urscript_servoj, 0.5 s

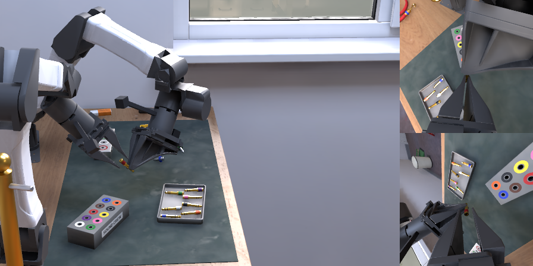R joints 71 -3 118 45 125 -42, 268 -64 121, 63 9 -77, -73 -26 -63, 23. L joints 37 37 74 71 50 59, 294 -52 100, -41 -49 -77, -46 84 -29, 5. Camera 135 -1302 767, 22 88 -43, 97 -24 1
servoj([1.2454, -0.0536, 2.0622, 0.7808, 2.1780, -0.7328]) # right
rq_move(175) # right
servoj([0.6525, 0.6510, 1.2906, 1.2429, 0.8809, 1.0384]) # left
rq_move(238) # left

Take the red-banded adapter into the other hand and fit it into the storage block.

servoj([1.2421, -0.0363, 2.0457, 0.7909, 2.1754, -0.7275]) # right
rq_move(254) # left
